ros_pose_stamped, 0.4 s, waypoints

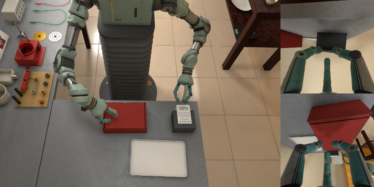R 582 -70 140, 6 52 -85, -81 53 27, 29, tips 0 -22 147, 19 11 146, -20 11 146. L 452 329 79, 89 -17 -42, -8 85 -52, 32, tips 0 24 146, 21 -12 147, -20 -12 147. Base. Camera 1035 40 1236, -47 3 -88, 1 100 4
right_pose: {position: {x: 0.5822, y: -0.0702, z: 0.1397}, orientation: {x: -0.429, y: 0.860, z: 0.229, w: 0.151}}
right_gripper: {position: 0.0291}
right_thumb: {thumb_x: 0.0000, thumb_y: -0.0225, thumb_z: 0.1467}
right_index: {index_x: 0.0193, index_y: 0.0113, index_z: 0.1462}
right_middle: {middle_x: -0.0197, middle_y: 0.0114, middle_z: 0.1461}
left_pose: {position: {x: 0.4525, y: 0.3285, z: 0.0785}, orientation: {x: -0.175, y: 0.823, z: -0.211, w: 0.498}}
left_gripper: {position: 0.0323}
left_thumb: {thumb_x: 0.0000, thumb_y: 0.0244, thumb_z: 0.1465}
left_index: {index_x: 0.0212, index_y: -0.0122, index_z: 0.1466}
left_middle: {middle_x: -0.0204, middle_y: -0.0120, middle_z: 0.1466}
base: {forward: 0.0000, left: 0.0000, turn_left: 0.000}

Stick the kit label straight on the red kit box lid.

right_pose: {position: {x: 0.5821, y: -0.0702, z: 0.1398}, orientation: {x: -0.429, y: 0.860, z: 0.229, w: 0.150}}
right_gripper: {position: 0.0297}
right_thumb: {thumb_x: 0.0000, thumb_y: -0.0227, thumb_z: 0.1468}
right_index: {index_x: 0.0196, index_y: 0.0115, index_z: 0.1463}
right_middle: {middle_x: -0.0200, middle_y: 0.0116, middle_z: 0.1462}
left_pose: {position: {x: 0.4865, y: 0.3283, z: 0.0749}, orientation: {x: -0.175, y: 0.823, z: -0.211, w: 0.498}}
left_gripper: {position: 0.0328}
left_thumb: {thumb_x: 0.0000, thumb_y: 0.0247, thumb_z: 0.1464}
left_index: {index_x: 0.0215, index_y: -0.0124, index_z: 0.1467}
left_middle: {middle_x: -0.0206, middle_y: -0.0122, middle_z: 0.1467}
base: {forward: 0.0001, left: 0.0000, turn_left: 0.000}
